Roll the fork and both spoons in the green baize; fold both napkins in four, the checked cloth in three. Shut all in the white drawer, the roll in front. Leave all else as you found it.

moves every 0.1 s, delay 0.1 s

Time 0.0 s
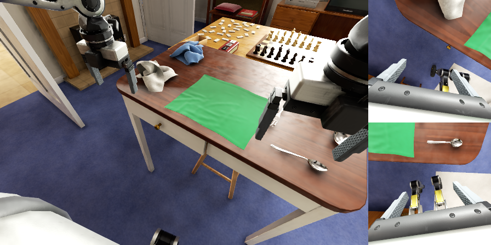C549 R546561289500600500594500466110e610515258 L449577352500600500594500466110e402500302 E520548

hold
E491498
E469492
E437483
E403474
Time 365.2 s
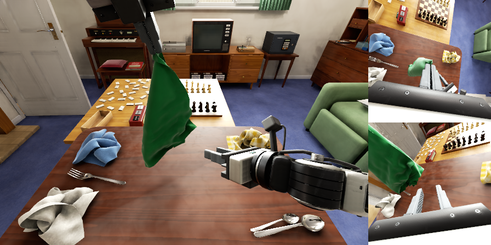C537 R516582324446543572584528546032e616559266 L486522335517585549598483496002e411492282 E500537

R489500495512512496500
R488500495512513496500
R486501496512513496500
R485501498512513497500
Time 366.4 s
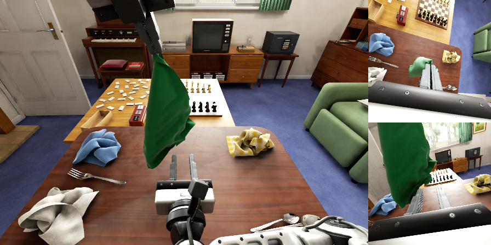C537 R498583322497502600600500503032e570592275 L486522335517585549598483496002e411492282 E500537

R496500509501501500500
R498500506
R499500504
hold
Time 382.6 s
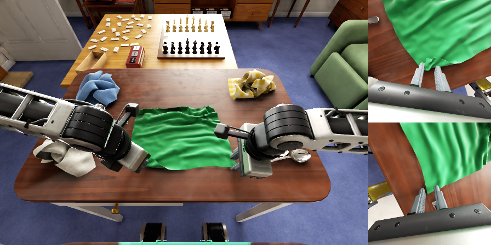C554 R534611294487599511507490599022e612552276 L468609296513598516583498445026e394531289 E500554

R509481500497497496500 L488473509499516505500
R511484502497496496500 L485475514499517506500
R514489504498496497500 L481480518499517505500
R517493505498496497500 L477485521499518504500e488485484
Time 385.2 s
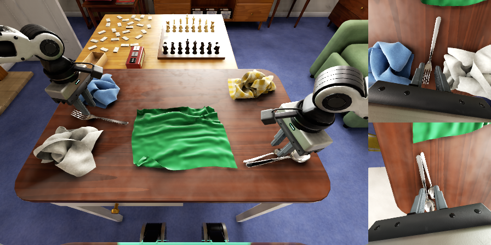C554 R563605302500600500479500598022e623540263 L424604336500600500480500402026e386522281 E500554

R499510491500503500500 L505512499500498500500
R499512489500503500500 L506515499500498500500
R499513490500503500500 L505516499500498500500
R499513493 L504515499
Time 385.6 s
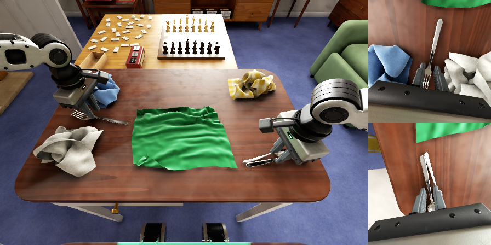C554 R563609298500600500482500598018e623541261 L426609336500600500482500402022e387524282 E500554

R500512497 L502513500
R500511499 L501511500
R500508500 L500508500
R500506500 L500505500
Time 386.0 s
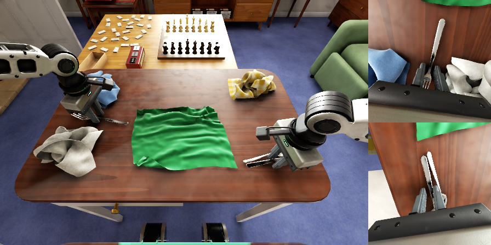C554 R562614296500600500483500599018e623542261 L427615336500600499483500402022e388527284 E500554

hold
L500501500
hold
hold
R500500500500500500492 L500500500500500500491
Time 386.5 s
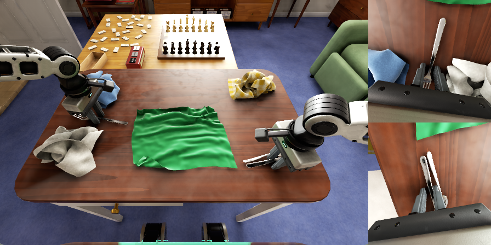C554 R562615296500600500483500599018e623543261 L427616336500600500483500402022e389528284 E500554

hold
R500500500500500500496 L500500500500500500495
hold
L500500500500500500497
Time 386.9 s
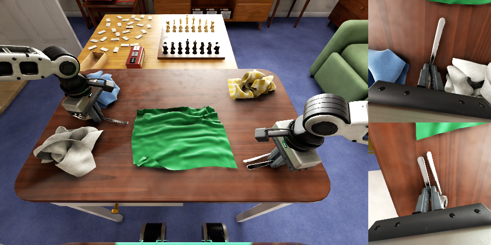C554 R562615296500600500483500599008e623543261 L427616336500600500483500402007e389528284 E500554

hold
R500500500500500500497
R500500500500500500497
R500500500500500500497
R500500500500500500497
R500500500500500500497
R500499500500500500497 L500499500
R500497500500500500497 L500497500
R500494501500501500497 L500494500
R498490501500501500497 L500489500
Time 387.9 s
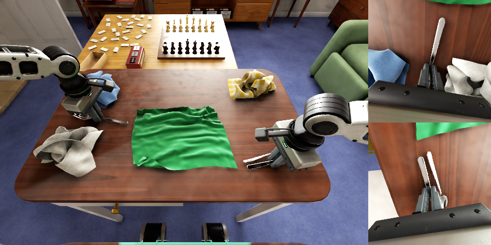C554 R562615296500600500484500599008e623543261 L427615336500600500483500402006e388527284 E500554

R494486502500500500497 L500485500500499500500e498490497
R486482506500501500497 L500480499500498500500
R478480511500502500497e489499525 L500477498500497500500
R470479515500502500497 L500476497500497500500
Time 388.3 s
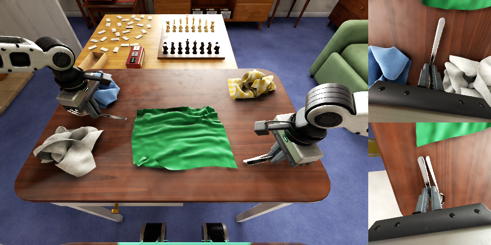C554 R558608298500600500485500599008e620542267 L427607335500600500485500401006e387523282 E500554

R464481518500503500497 L500476497500496500500
R460486519500503500500 L500480497500496500500
R458490520500503500497 L500487497499497500500
R456495520500503500500 L500493498499498500500
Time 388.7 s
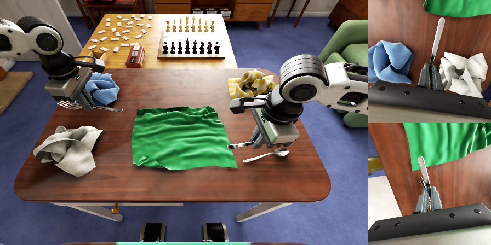C554 R545601305500600500489500599008e612543279 L427599334500600500490500401006e385520279 E500554

R454499521500503500500 L501497498500498500500
R454501521500502500500 L501498498500498500500
R454501521501502500500 L501499498
R454501520501503500500 L501499498500498500500
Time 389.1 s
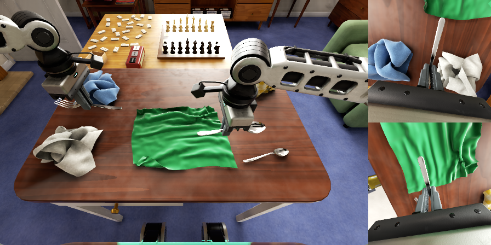C554 R525600314500600499493501600008e594546295 L427596333500600500493500400006e385520279 E500554

R454501520500503500500e455499520 L500499497
R455501521500502500500 L500499498500498500500
R456502520501502501500 L501499498
R462506517501502501500 L501499498500499500500
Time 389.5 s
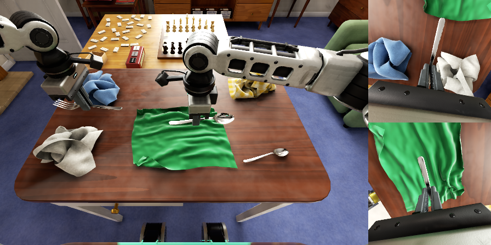C554 R503601324501600499497501600008e569547305 L427596332500600500496500400006e384520278 E500554

R469510515 L500499499500499500500
R478514511501501500500 L500499499
R485516507
R492513504
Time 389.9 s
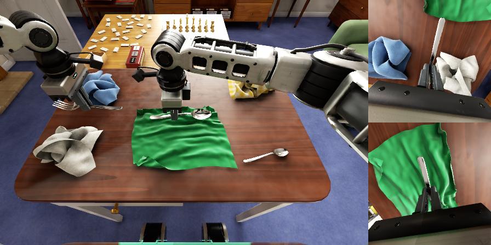C554 R490605329501600500500500600008e557549305 L427596331500600499497499400006e384520278 E500554

R495508503
hold
R500501500
hold
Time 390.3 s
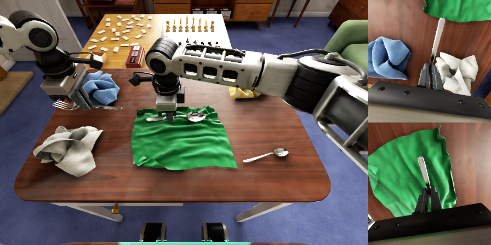C554 R488608330500600500499500600008e556550305 L427596331500600499497499400006e384520278 E500554

hold
R500503500
R500506500
R500509500
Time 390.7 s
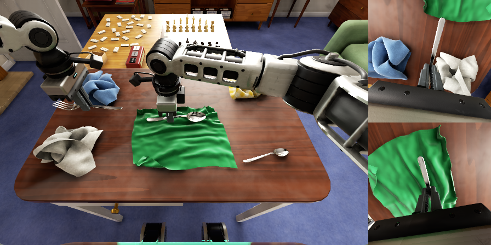C554 R488609330500600500499500600008e556551305 L427596331500600499497499400006e384520278 E500554

R500511500
R500510500
R500507500
hold
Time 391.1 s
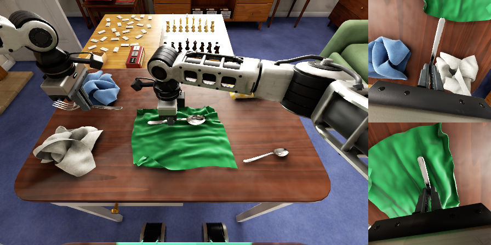C554 R488613330500600500500500600008e555553304 L427596331500600499497499400006e384520278 E500554

R500501500
hold
hold
R500500500500500500512
hold
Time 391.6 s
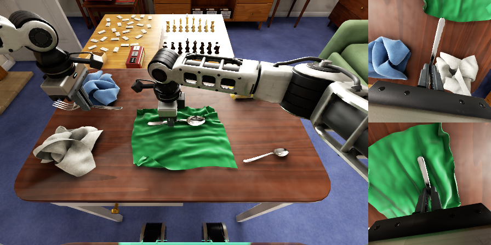C554 R488614330500600500499500600008e555553304 L427596331500600499497499400006e384520278 E500554

hold
hold
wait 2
R500497500500500500504
R500493500
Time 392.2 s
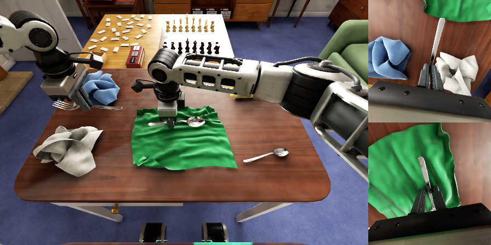C554 R488614330500600500499500600020e555553304 L427596331500600499497499400006e384520278 E500554

R502486499
R506481498
R514478495500499500500
R522478491499498500500e524488502
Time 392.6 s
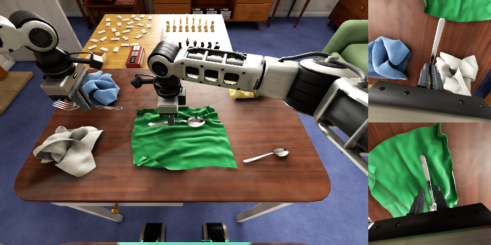C554 R489608330500600500499500600024e557551305 L427596331500600499497499400006e384520278 E500554

R531482487499497500500
R539487484500496500500
R545493482500495500500
R547499481500495500500
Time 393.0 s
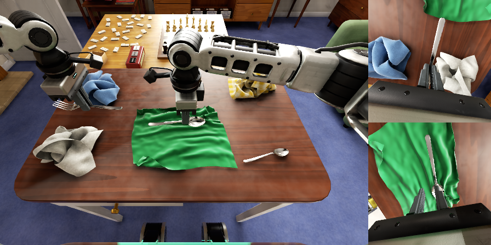C554 R502600325500600500495500600024e572547304 L427596331500600499497499400006e384520278 E500554

R548502480499495500500
R549502480499495499500
R549502480499495499500
R549503481499495500500
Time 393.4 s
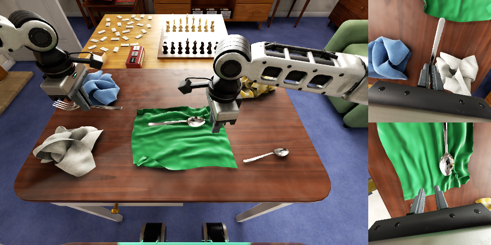C554 R523600316500600500488500599024e592547296 L427596331500600499497499400006e384519278 E500554

R549503481500495500500e544491464
R549503480500496500500e540488461
R545505482499496500500
R540509484499496499500
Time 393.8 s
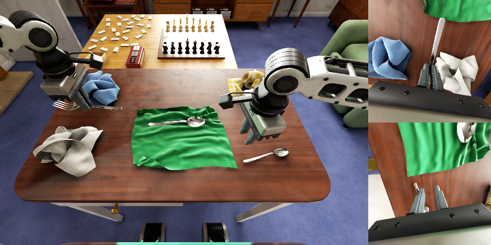C554 R544601308500600501481499598024e611543280 L427596331500600499497499400006e384520278 E500554

R531514488500496499500
R522517491500497500500
R514518495
R508518498500499500500
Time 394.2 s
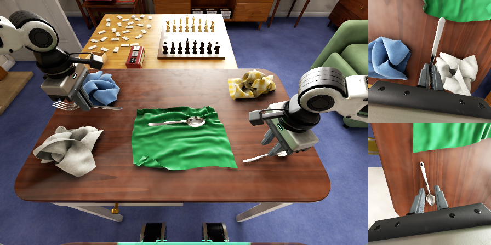C554 R558607302500600500475500597024e620541267 L427596331500600499497499400006e384520278 E500554

R504516499
R501512499
R500509500
R500506500
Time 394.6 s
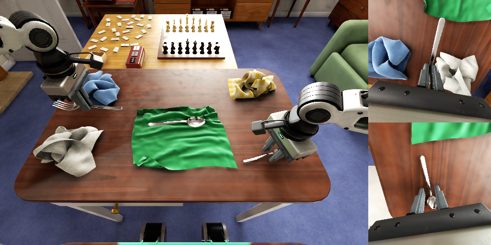C554 R560614302500600500474500597024e621543265 L427596331500600499497499400006e384520278 E500554

hold
hold
hold
R500500500500500500491
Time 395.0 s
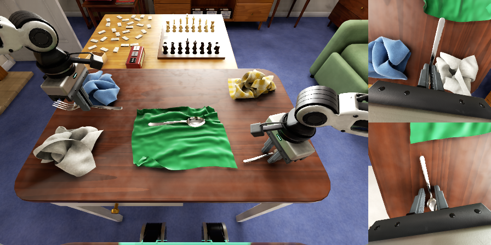C554 R561615302500600500474500597024e621544265 L427596331500600499497499400006e384520278 E500554

hold
R500500500500500500493
hold
R500500500500500500497
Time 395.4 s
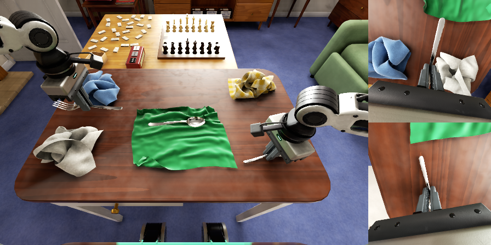C554 R561615302500600500474500597006e621544265 L427596331500600499497499400006e384520278 E500554

hold
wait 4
R500498500
R499495500
R498490501
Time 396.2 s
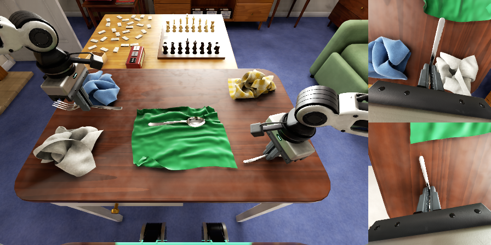C554 R561615302500600500474500597004e621544265 L427596331500600499497499400006e384520278 E500554

R496486502500501500500
R489482506500502500500
R480481509500503500500
R472481513500504500500
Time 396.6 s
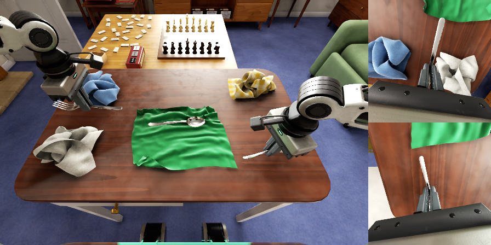C554 R558609303500600500476500597004e620543267 L427596332500600499497499400006e384520278 E500554

R466482516500505500500
R461486518500505500500e471502538
R459491519500504500500
R458496520500504500500
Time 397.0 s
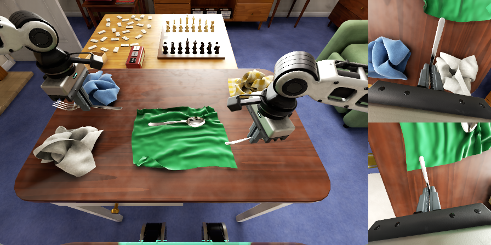C554 R544602309500600500482500598004e610544281 L427596331500600499497499400006e384520278 E500554

R457499520500504500500
R456500520500504500500
R456500520501504500500
R457500520501504501500
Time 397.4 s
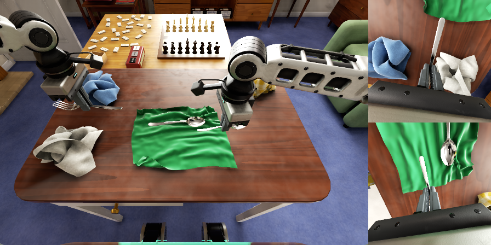C554 R523601319501600499489501599004e589547298 L427596331500600499497499400006e384520278 E500554

R458500520501504501500
R461503518500504500500
R467506515500503500500
R476510512e475501506
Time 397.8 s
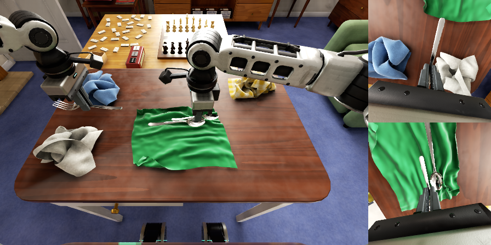C554 R505602327501600499495501600004e571548304 L427596331500600499497499400006e384520278 E500554

R483513508
R490511505
R495507503
R498503501
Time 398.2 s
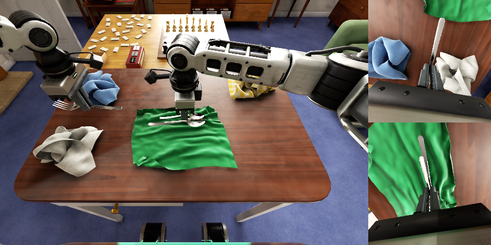C554 R499606330500600500496500600004e566549305 L427596331500600499497499400006e384519278 E500554

R499501500
hold
hold
R500501500
R501504500
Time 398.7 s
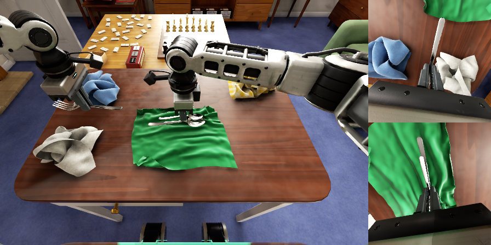C554 R498607330500600500496500600004e566549305 L427596331500600499497499400006e384519278 E500554

R501507500
R501507500
R500506500
R500505500
